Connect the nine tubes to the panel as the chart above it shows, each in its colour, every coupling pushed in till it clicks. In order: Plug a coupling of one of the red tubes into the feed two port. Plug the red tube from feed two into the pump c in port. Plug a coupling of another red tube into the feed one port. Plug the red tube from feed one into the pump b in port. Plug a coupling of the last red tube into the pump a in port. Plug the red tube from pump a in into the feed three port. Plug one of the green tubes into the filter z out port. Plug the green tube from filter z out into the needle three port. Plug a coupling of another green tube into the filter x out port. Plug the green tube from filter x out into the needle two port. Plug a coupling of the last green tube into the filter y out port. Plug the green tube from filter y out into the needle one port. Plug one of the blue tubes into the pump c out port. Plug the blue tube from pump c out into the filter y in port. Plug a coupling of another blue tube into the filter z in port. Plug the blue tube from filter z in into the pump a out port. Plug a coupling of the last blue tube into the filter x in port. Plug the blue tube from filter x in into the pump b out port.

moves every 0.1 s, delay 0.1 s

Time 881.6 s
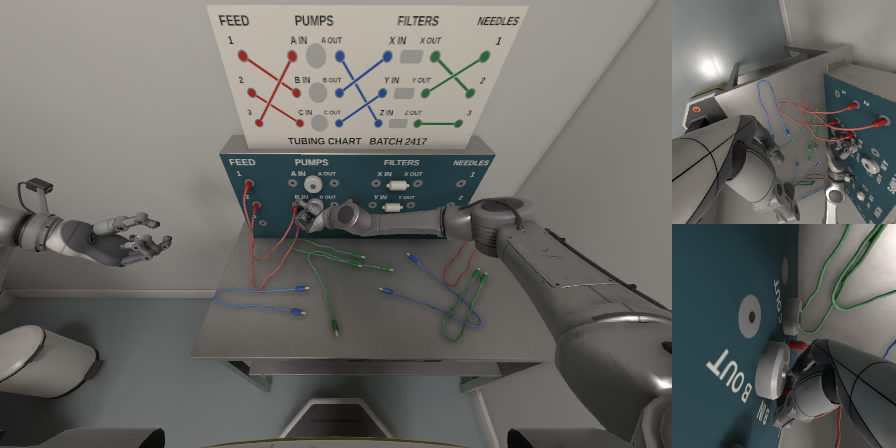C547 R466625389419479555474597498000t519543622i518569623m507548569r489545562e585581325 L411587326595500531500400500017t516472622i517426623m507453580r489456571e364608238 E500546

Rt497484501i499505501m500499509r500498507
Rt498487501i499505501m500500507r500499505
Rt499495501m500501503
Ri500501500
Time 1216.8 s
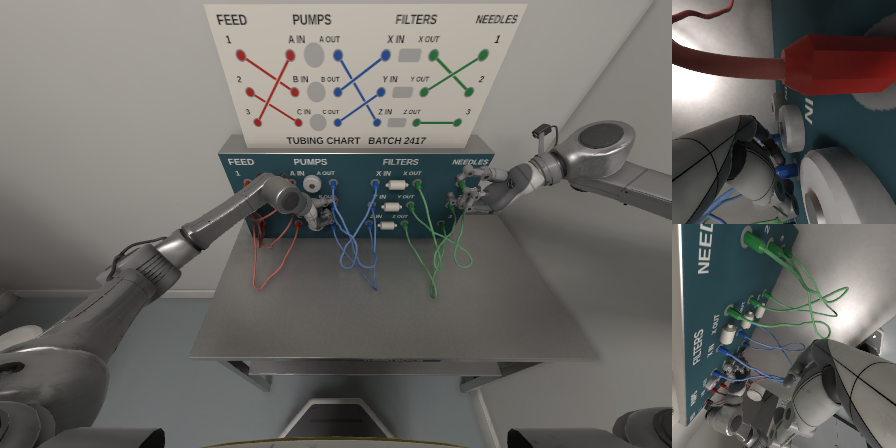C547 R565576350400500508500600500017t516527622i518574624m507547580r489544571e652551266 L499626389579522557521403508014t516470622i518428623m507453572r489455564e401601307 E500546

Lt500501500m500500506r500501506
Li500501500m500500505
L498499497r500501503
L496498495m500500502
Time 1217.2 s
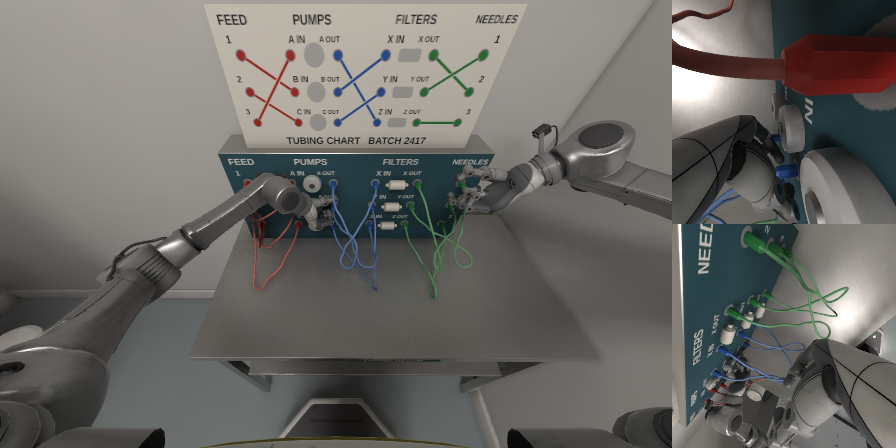C547 R565576350400500508500600500017t516527622i518574624m507547580r489544571e652551266 L499626389579522557521403508017t516472622i517426623m507453579r489456570e401601307 E500546

L491497489
L486495481
L480490472
L477484464502501500500
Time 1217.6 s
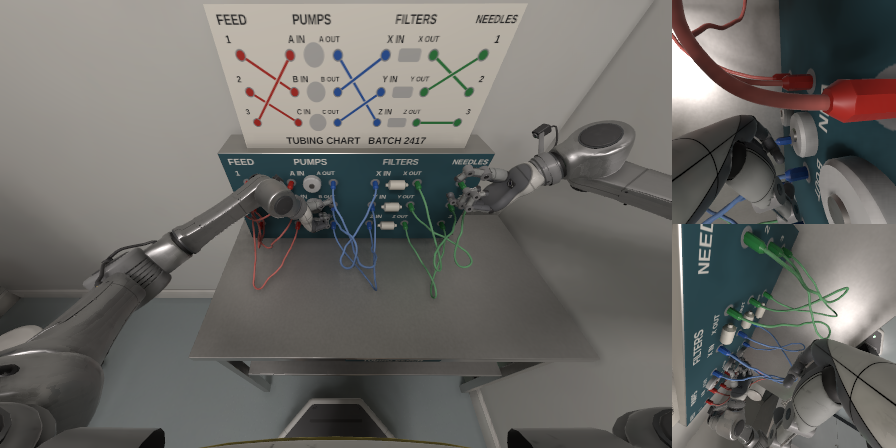C547 R565576350400500508500600500017t516527622i518574624m507547580r489544571e652551266 L495625383579522557521403508016t516472622i517426623m507453580r489457571e397601305 E500546

L477473460505502500500
L479461458507503499500
L482453458509504499500
L484449458511505499500
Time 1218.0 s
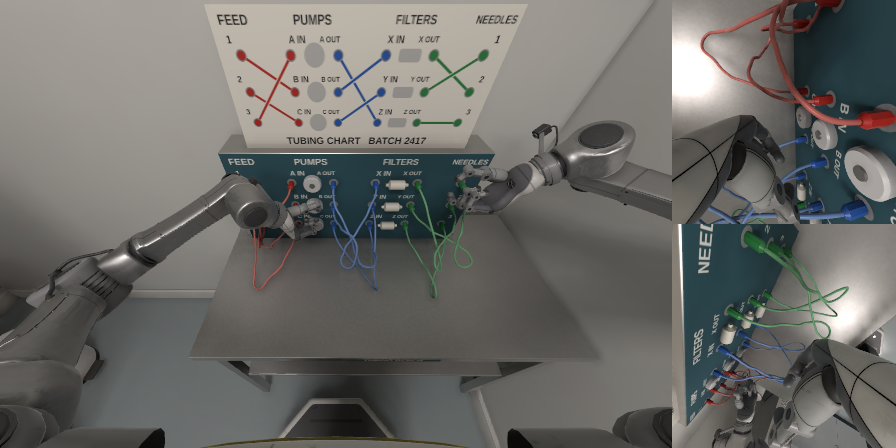C547 R565576350400500508500600500017t516527622i518574624m507547580r489544571e652551266 L487612367581517557521402500017t516472622i517426623m507453580r489457571e384597297 E500546

L486451454511509499500
L489457448510514499500
L493464444508518500500
L496471443506520501500
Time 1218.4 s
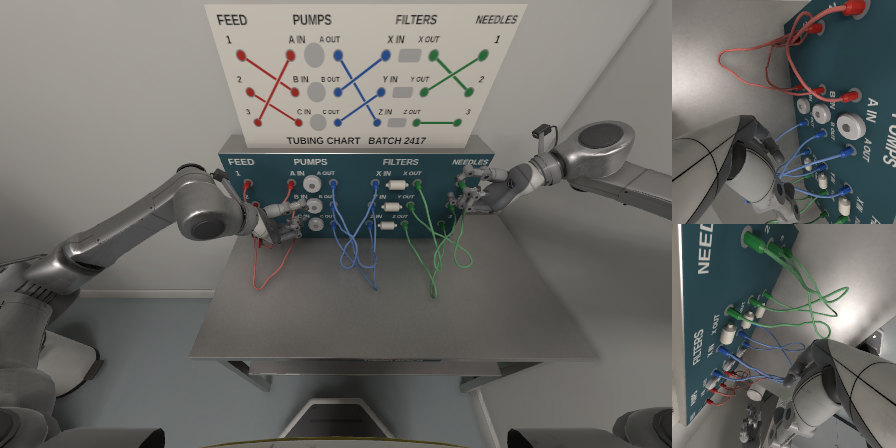C547 R565576351400500508500600500017t516527622i518574624m507547580r489544571e652551266 L482593346588509546519403483017t516472622i517426623m507453580r489457571e370588288 E500546

L498478450505518501500
L499484464504514500500
L500490479502509500500
L500496490
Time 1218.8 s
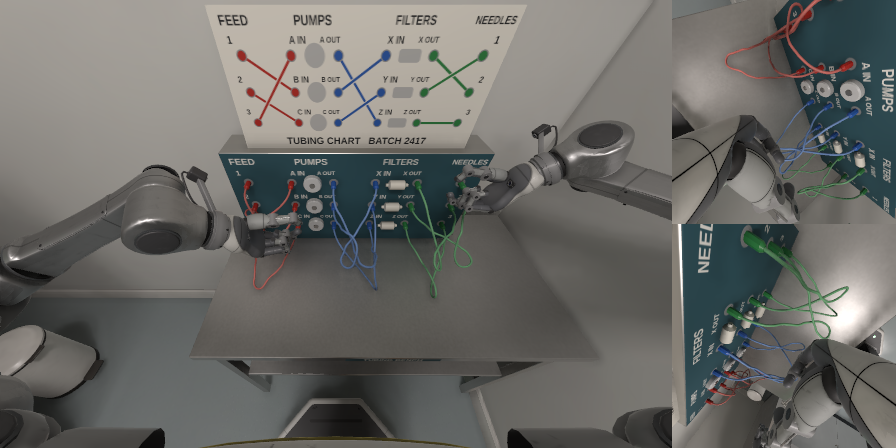C546 R565576351400500508500600500017t516527622i518574624m507547580r489544571e652551267 L482585328596509527516405473017t516472622i517426623m507453580r489457571e362581281 E500546

hold
L500499499500501499500
hold
hold
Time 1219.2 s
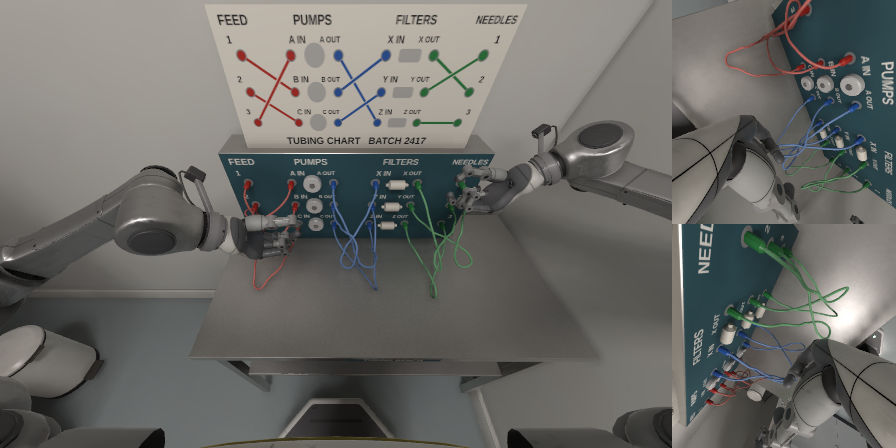C547 R565576351400500508500600500017t516527622i518574624m507547580r489544571e652551267 L482585326597508525515405473017t516472622i517426623m507453580r489457571e361580280 E500546

hold
hold
hold
hold
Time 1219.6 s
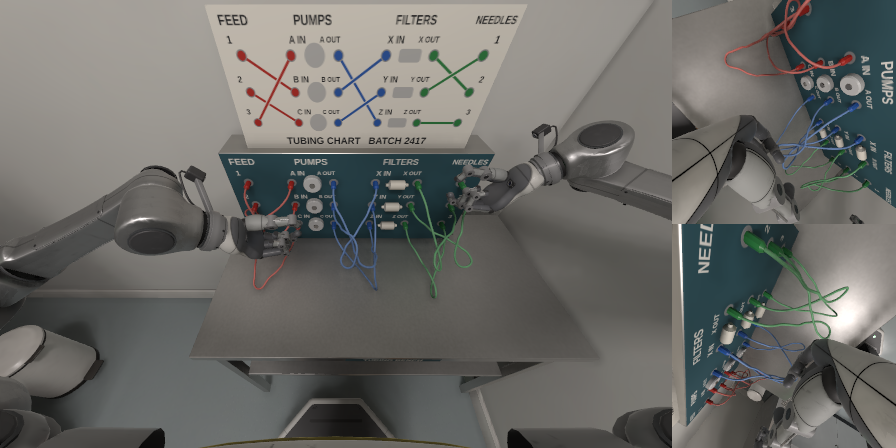C547 R565576351400500508500600500017t516527622i518574624m507547580r489544571e652551267 L482585327597508525515405473017t516472622i517426623m507453580r489457571e361580280 E500546

hold
hold
hold
hold
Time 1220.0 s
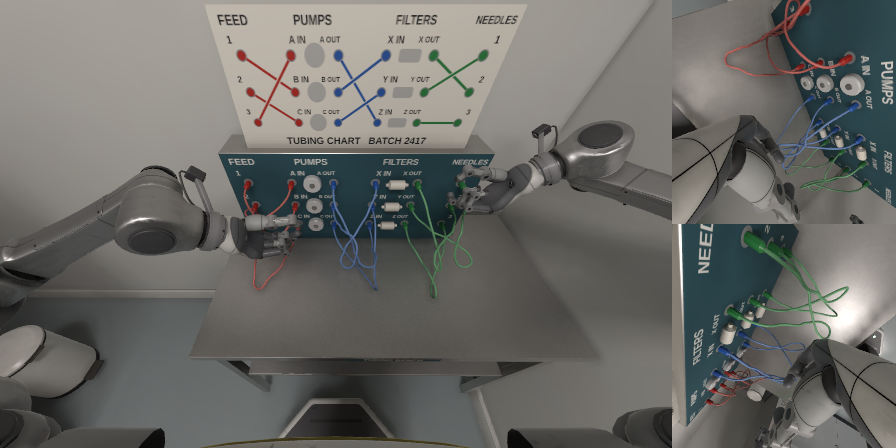C547 R565576351400500508500600500017t516527622i518574624m507547580r489544571e652551267 L482585327597508525515405473017t516472622i517426623m507453580r489457571e361580280 E500546

done
